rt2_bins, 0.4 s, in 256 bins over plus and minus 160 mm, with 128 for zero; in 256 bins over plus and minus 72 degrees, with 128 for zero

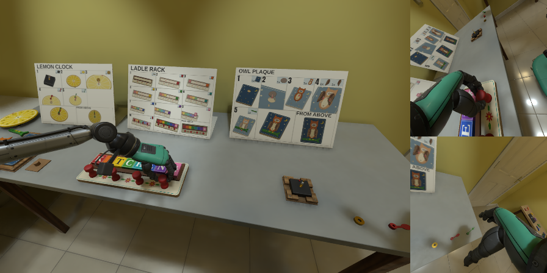R 421 -412 270, -1 0 -100, 69 -72 -1, 96, tips 15 -12 123, 21 106 124, 4 106 125, -13 107 122, -28 104 102. L 446 230 54, 2 0 -100, -38 92 -1, 17, tips 15 -31 124, 25 -66 125, 6 -61 124, -10 -43 56, -22 -42 51. Base. Head 11 32. Camera 149 17 493, 75 17 -63, 20 -98 -3

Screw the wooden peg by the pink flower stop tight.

0 128 128 128 128 128 128 0 128 128 128 128 128 128 128 128 128 128 128 128 128 128 128 128 127 128 127 128 121 247 128 128 128 128 128 128 128 128 128 128 128 128 128 128 128 128 128 128 128 128
